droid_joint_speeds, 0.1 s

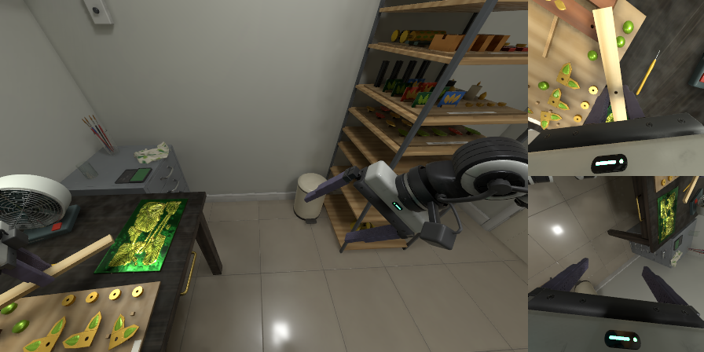R joints 99 61 -96 126 -87 55 -91, 427 -111 246, 25 50 -83, 33 76 56, 128. L joints 61 105 -88 94 96 -64 -48, 259 622 82, 0 0 -100, 59 81 0, 33. Torso joints 366. Base. Camera 156 12 593, 75 10 -65, 14 -99 0

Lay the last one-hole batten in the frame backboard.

[0.00, 0.00, 0.00, 0.00, 0.00, 0.00, 0.00, 0.00, 0.00, 0.00, 0.00, 0.00, 0.00, 0.00, 0.00, 0.82, 0.000, 0.097, 0.002, -0.06]
